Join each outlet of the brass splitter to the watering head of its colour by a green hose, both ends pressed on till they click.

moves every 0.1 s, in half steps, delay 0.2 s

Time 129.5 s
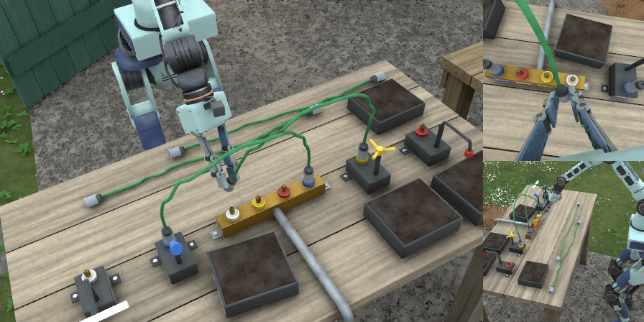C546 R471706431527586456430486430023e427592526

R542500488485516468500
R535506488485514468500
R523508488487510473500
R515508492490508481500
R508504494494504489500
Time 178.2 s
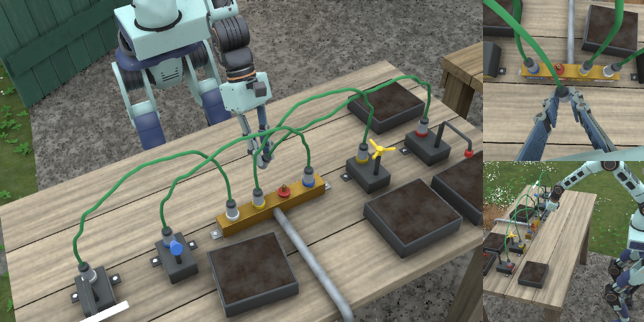C546 R491706444522587455423487438023e448590538

R526502467480512472500
R522504471481512473500
R516506479484510476500
R509508487487508481500
R504506493494504489500
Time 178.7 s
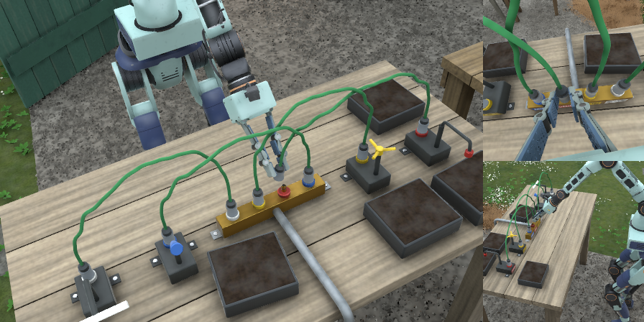C546 R497707436534572439415496448023e439593529

hold
hold
R502500501
hold
R502506501
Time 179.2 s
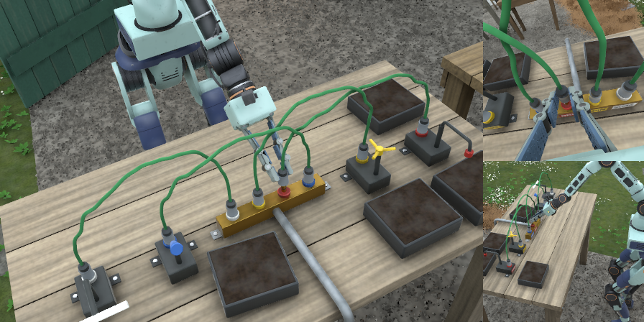C546 R497708435537567435413500450023e436595526

R502512501
R502516501
R502516501
R499516502
R500518500
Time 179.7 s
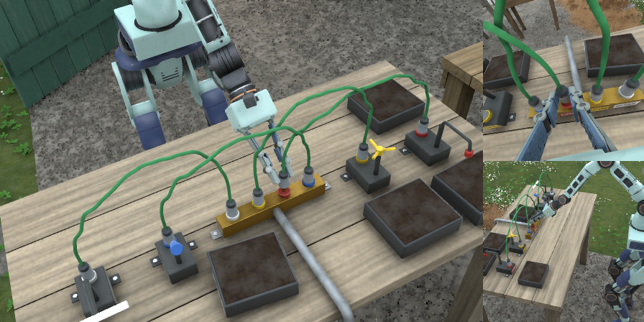C546 R498711435537567435413500450023e437597525

R500518500
R502518501
R502528501
R500534503
R499540504
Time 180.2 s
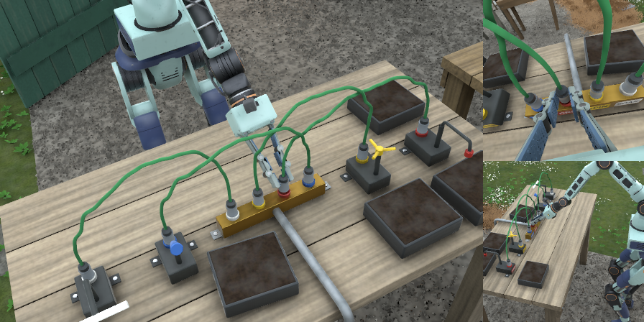C546 R498714435538565434413499450023e437599522

R499548504
R499546504
R498550506
hold
R499546504
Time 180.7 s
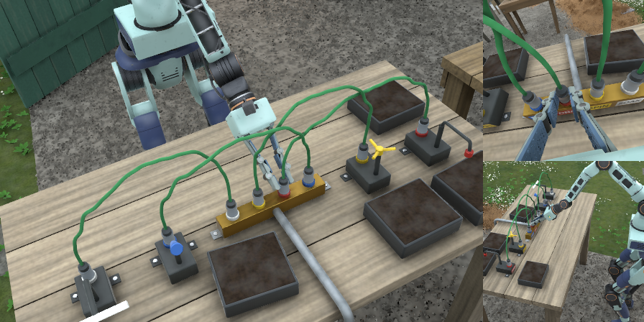C546 R498715435538563432413499450023e436601521

R500532503
R500516503
R502502501
R502494501
R502492501
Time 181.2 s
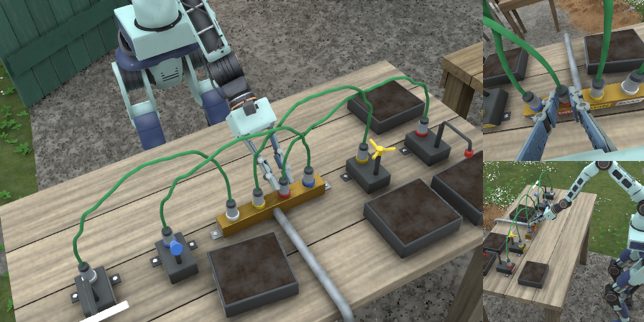C546 R498715435537566435413499450023e437600522

R502492501
hold
hold
R502492501498500499523
hold
hold
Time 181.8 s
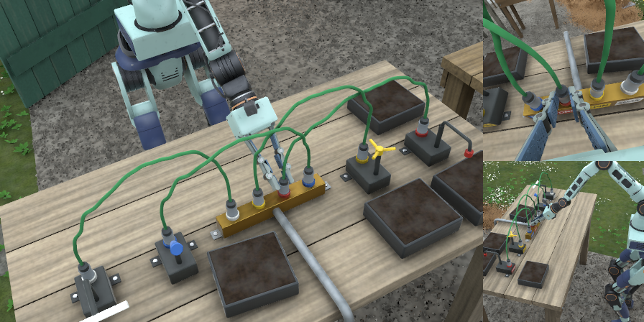C546 R498715435537567435413500450023e437599523

hold
hold
hold
R495496509
R485486524
